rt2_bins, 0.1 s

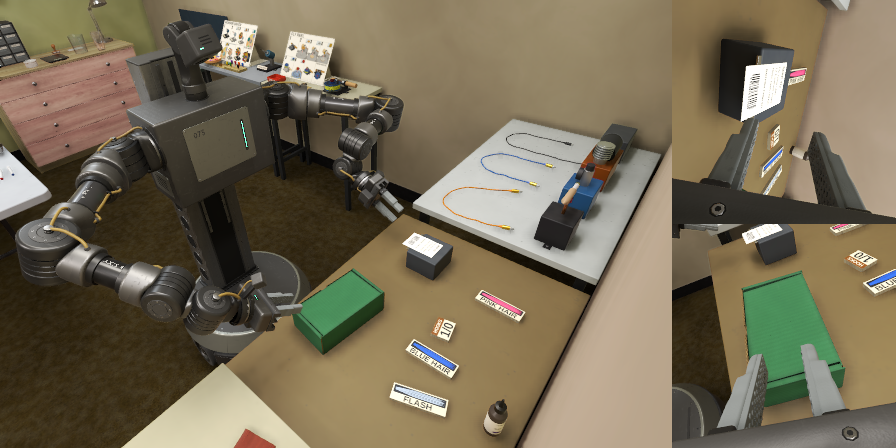R 624 -178 163, 14 84 -53, 99 -17 -1, 30. L 578 269 144, 89 3 -45, 45 -3 89, 44. Base. Camera 1142 -508 867, -57 54 -62, 71 70 -5

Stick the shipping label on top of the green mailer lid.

0 128 128 128 128 128 128 185 126 129 124 126 129 130 154 128 128 128
